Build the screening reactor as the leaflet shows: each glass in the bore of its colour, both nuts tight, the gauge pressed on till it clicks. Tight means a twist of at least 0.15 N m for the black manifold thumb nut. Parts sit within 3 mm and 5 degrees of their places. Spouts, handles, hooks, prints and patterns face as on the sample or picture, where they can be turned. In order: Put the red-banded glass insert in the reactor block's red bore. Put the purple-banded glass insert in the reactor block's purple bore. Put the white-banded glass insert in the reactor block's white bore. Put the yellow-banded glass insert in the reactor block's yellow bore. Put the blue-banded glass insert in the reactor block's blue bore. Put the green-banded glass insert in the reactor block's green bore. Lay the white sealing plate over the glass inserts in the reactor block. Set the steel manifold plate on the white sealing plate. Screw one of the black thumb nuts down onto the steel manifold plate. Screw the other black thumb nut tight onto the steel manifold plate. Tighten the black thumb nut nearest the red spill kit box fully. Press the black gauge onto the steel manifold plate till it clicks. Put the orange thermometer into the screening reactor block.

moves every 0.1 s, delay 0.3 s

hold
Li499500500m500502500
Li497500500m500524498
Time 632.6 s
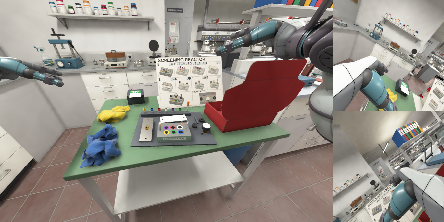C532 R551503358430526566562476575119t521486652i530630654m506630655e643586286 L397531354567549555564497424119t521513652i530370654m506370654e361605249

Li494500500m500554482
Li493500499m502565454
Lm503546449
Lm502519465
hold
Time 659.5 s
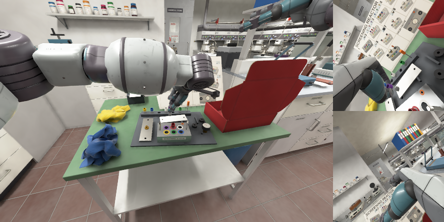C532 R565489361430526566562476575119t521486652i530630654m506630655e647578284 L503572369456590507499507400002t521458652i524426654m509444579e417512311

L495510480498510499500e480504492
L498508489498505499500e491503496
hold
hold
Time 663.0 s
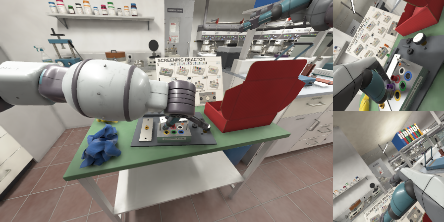C532 R565489361430526566562476575119t521486652i530630654m506630655e647578284 L499585353462591518473508404006t522460653i524424654m509444579e398518305

Li500498500m500503507
Lm500501508
Lm500499505
Lm500499505
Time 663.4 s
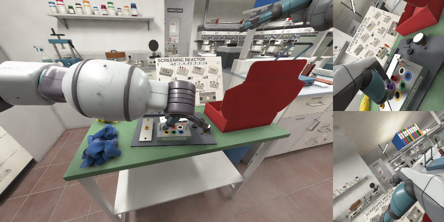C532 R565489361430526566562476575119t521486652i530630654m506630655e647578284 L499585353462591518473508404008t521462653i524422654m509445581e398518305

hold
L500498500t500502500i499499500m500500503
L500490501
L500484505
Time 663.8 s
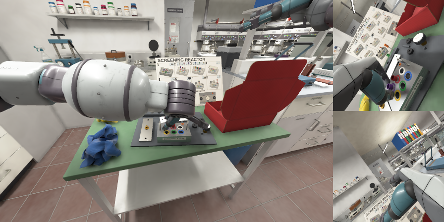C532 R565489361430526566562476575119t521486652i530630654m506630655e647578284 L499585353462591518473508404010t521463653i523420654m509446589e398518305

L500483518
L501487531499499500500e505493501
L501492541e511496504
L500497546500499501500e511503506
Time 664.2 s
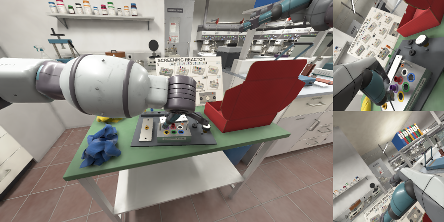C532 R565489361430526566562476575119t521486652i530630654m506630655e647578284 L499581354461590518473508404012t521465653i523419654m509446592e398517304

L500500548500499500500e513505507
L500503547500499500500e515507508
L500505545501499500500e515507509
L500509539501499500500e513509507
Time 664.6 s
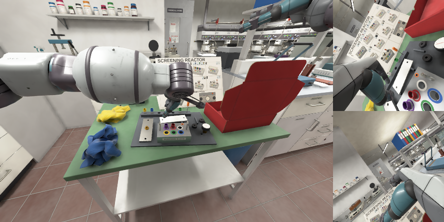C532 R565489361430526566562476575119t521486652i530630654m506630655e647578284 L499577370460590516475507403012t521465653i523419654m509446592e402516306

L500510528
L500511516501500500500
L500507507
hold
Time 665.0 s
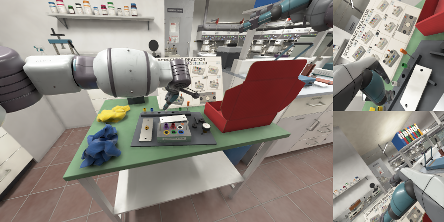C532 R565489361430526566562476575119t521486652i530630654m506630655e647578284 L499579389460590515477505403012t521465653i523419654m509446592e409519309

hold
hold
L500500500
hold
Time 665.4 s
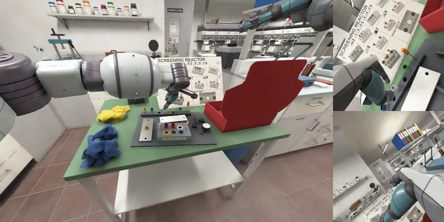C532 R565489361430526566562476575119t521486652i530630654m506630655e647578284 L499582394460590515477506403012t521465653i523419654m509446592e410521310

hold
L500506500
L500511499
L500513499
L500511500
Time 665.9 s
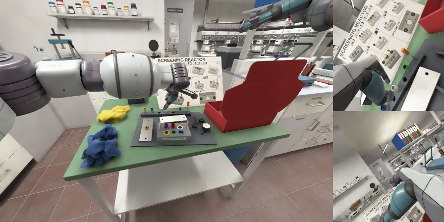C532 R565489361430526566562476575119t521486652i530630654m506630655e647578284 L499582394460590515477506403012t521465653i523419654m509446592e410521310

L500507500
hold
hold
Lt500497500i500502500
